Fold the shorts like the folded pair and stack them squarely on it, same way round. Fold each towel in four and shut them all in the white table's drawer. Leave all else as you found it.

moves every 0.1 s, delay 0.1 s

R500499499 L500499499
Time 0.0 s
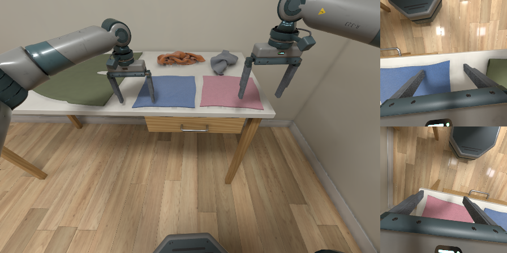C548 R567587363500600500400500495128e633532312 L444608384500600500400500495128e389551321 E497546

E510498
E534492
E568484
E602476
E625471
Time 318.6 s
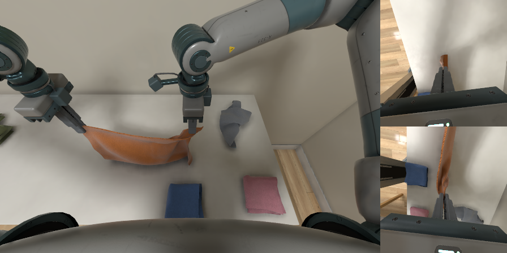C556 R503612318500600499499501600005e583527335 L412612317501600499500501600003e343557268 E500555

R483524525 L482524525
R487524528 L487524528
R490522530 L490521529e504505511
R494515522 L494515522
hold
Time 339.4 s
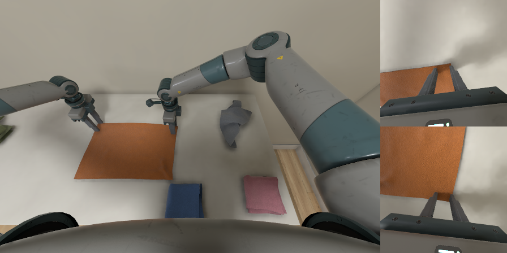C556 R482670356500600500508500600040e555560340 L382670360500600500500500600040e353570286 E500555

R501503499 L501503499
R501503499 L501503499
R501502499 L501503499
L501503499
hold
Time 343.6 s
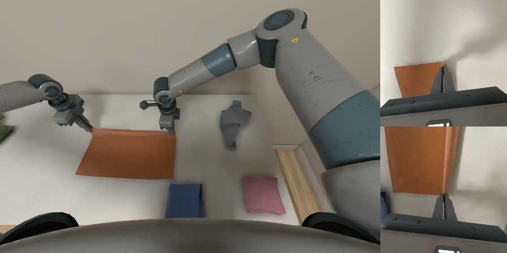C556 R482656341500600503507497600004e557547340 L382656345500600503500497600004e345564270 E500555

R500479469503499499500 L501479470503501500500
R500484469503499500500 L501483469503501499500
R501491469503499500500e491489498 L501491469503501499500
R501498469503499500500e488493498 L500498469503501499500
R501506468e484499498 L500505469503501500500
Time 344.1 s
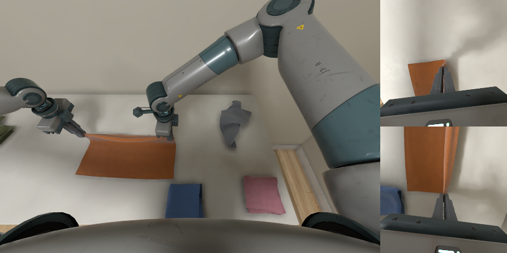C556 R482650329500600508506492599004e554541339 L382650333500600508501492600004e340561256 E500555

R500512468502499499500 L500511468503501500500
R500516468503499500500 L501515468503501500500
R500518469503499500500 L501518468503501500500
R501520470503499500500 L501519470503501500500
R501520471503499500500 L501520471503501500500
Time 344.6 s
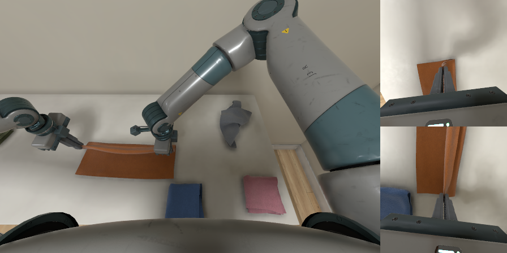C556 R482656316500599512505488599004e547544339 L382656320500599512502488599004e338560245 E500555

R500521473504499500500 L501521473504501500500
R500522473504499500500 L500522474
R500524475504499500500e481531498 L500524475504501499500
R500524477503499500500e488540497 L500523477
R501518484502499500500e494533498 L501517484
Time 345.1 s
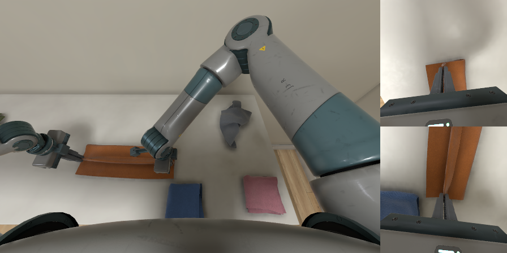C556 R482666306500599516504484599004e540555338 L382666310501599516503484599004e338559238 E500555

Re498519499 L502508491502500500500
hold
hold
hold
hold
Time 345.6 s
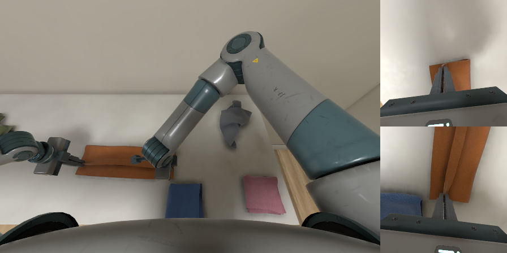C556 R482668304500598517503483598004e539560338 L382668308501598518503482598004e338559236 E500555

hold
R501499499500500500540 L501499499500500500540
R501499499500500500540 L501498499500500501540
R501499499500500500540 L500498499500500501540
R501499499500500500516 L501498500500500500516
L500499500500500500500
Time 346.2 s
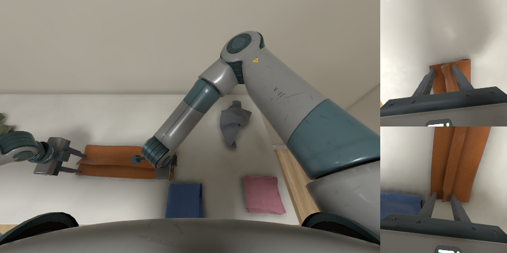C556 R482668304500599517503483598060e539559338 L382668308500598518503482598060e338559237 E500555

hold
L501499499
hold
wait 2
R501501500497500500495 L501501499496500500495
R501502500493500500500 L501503500492500500500
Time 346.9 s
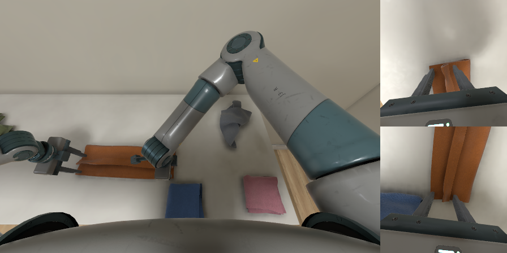C556 R482668304500599517503483598060e540559338 L382668308501598518503482598059e338559237 E500555

R501503500490500500500 L501503500489500501500
R501502499488500501500 L501501499488500501500
R500500496488500501500 L501499497488500501500
R500498494488500501500 L501497494488500501500
R500496492488500501500 L501496492488500501500
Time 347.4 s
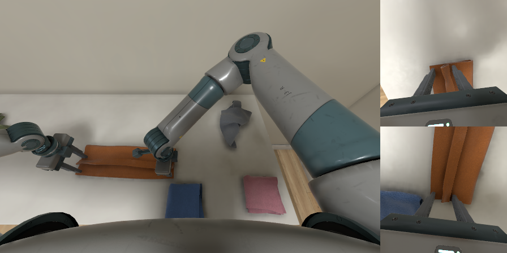C556 R482669304500600503503497600055e546561339 L382669307500600502503497600055e338562245 E500555

R500495492488500501500 L500496491488500501500
R501494492488499501500 L500495492488500500500
R501494493489500501500 L501494492488500500500
R501494493490500500500 L501493493489500500500
R500494493492500500500 L501493492491500501500
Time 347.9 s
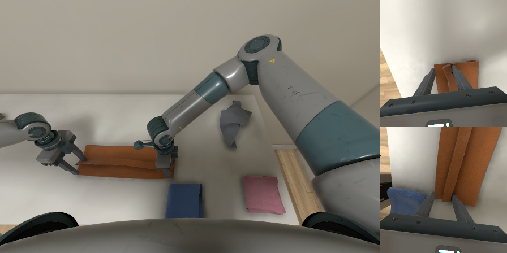C556 R481667301499599486503514599055e552563340 L382667305500599485503515599055e340564251 E500555

R500494493 L500493492
R500495493497500500500 L501494492
R501496492e498497500 L500495492
R501498492 L501497492
R501499492 L501498492
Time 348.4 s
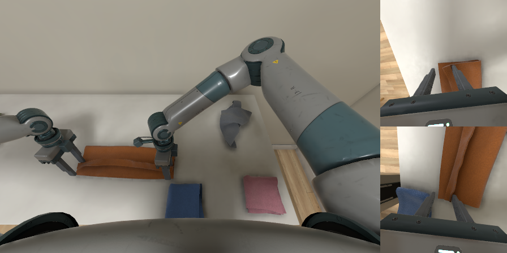C556 R481665298500598480503520598055e553563340 L382665302499598479503521598055e340563251 E500555

R501500493 L501499492
R501500493 L500499492
R501500492 L500499492
R500500492 L501499492
R500500492 L501500492
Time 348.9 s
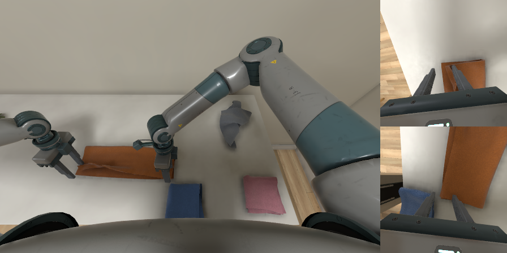C556 R481666296500598480503520598055e552563340 L381666299499598479503521598055e339563249 E500555

R500500492 L501500492
R501500492 L500500492
R501500492 L500500492
R501501493 L501501492
R500501493 L501501492
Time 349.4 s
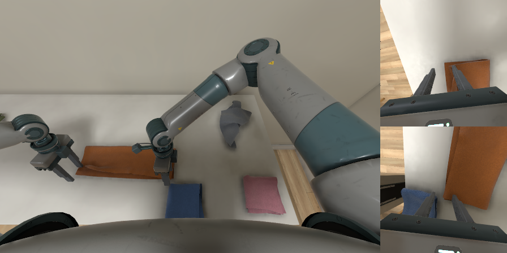C556 R481666293500598480503520598055e551564340 L381666296499598479503521598055e339562247 E500555

R500501493 L501501493
R500501494 L500501494
hold
R501500498 L501499498
hold
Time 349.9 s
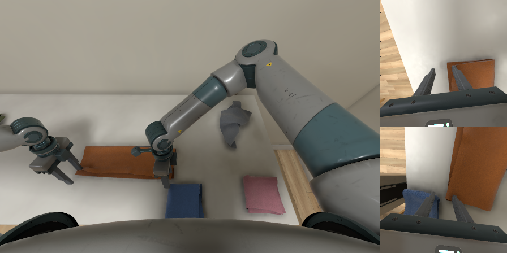C556 R481667291500598480503520598055e550565340 L381667294499598479503521598055e339562246 E500555

hold
hold
R501490497503500500500 L501500496
R501481495506500500500 L500500493
R502474496509499500500 L500501490
R503472498509500500500 L500500489
